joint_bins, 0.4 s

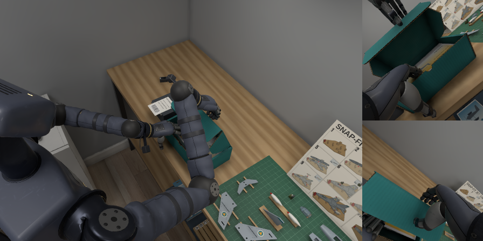R joints 58 13 -43 94 16 -111 57, 611 -103 1051, -1 0 -100, 94 -34 -1, 51, tips 15 14 125, 21 79 126, 4 79 125, -13 80 121, -28 82 109. L joints 45 30 -74 104 8 -49 55, 547 -3 877, 30 -17 -94, -81 47 -34, 96, tips 15 12 123, 21 -106 124, 3 -106 125, -13 -106 122, -28 -103 103. Torso joints 740. Base. Camera 26 -460 1837, 51 40 -76, 61 -79 -1

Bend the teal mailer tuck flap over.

128 128 128 127 128 129 128 129 128 128 128 128 128 128 128 128 128 128 128 128 128 128 128 112 127 134 123 96 147 140 255 128 128 128 128 128 128 129 127 129 128 128 128 128 128 128 128 128 128 128
